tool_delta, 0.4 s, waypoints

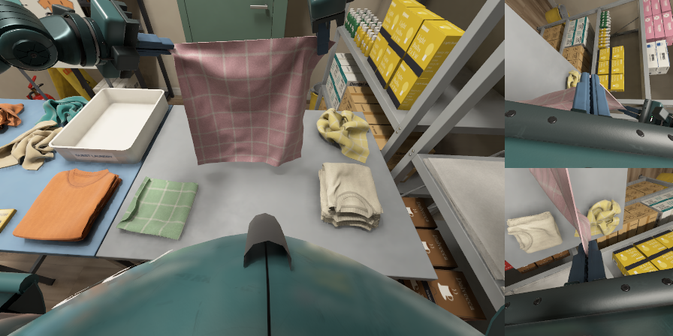R 138 163 442, 29 91 29, -1 -30 95, 2. L -175 168 451, 61 32 73, 54 -84 -8, 2. Base. Head 3 51. Camera 1349, 0 78 63, 100 0 0

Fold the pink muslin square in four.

R501495507501500501498 L497500499500500500498 B500500500
